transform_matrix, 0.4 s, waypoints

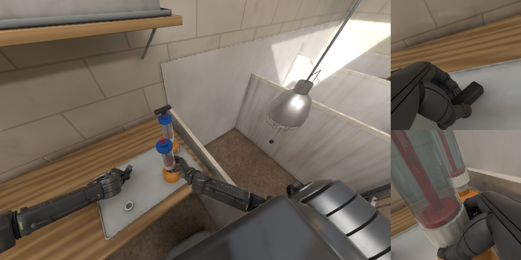R 481 -50 949, 46 76 -46, 87 -50 4, 47, tips 13 10 105, 17 70 105, 3 69 105, -10 69 102, -24 71 91. L 531 174 931, 20 -28 -94, -81 -58 0, 16, tips 17 -25 104, 17 -55 105, 4 -52 105, -10 -48 101, -23 -49 92. Base. Camera 126 -32 1569, 62 -28 -73, -41 -91 0
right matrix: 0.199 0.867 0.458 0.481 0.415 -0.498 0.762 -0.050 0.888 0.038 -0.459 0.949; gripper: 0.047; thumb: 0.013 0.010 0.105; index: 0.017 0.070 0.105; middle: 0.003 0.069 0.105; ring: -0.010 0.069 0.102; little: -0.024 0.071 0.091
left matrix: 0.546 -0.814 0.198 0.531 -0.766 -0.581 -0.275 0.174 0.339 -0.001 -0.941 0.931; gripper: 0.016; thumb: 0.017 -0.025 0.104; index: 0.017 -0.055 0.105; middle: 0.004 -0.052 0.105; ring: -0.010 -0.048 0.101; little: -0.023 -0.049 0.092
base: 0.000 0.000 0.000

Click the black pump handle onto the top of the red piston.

right matrix: 0.199 0.867 0.458 0.481 0.414 -0.498 0.762 -0.050 0.888 0.038 -0.458 0.949; thumb: 0.013 0.010 0.104; index: 0.018 0.070 0.105; middle: 0.003 0.070 0.105
left matrix: 0.452 -0.877 0.165 0.518 -0.825 -0.481 -0.297 0.122 0.340 -0.002 -0.941 1.049; gripper: 0.001; thumb: 0.018 -0.068 0.077; index: 0.016 -0.027 0.091; middle: 0.004 -0.037 0.098; ring: -0.010 -0.043 0.099; little: -0.023 -0.050 0.092
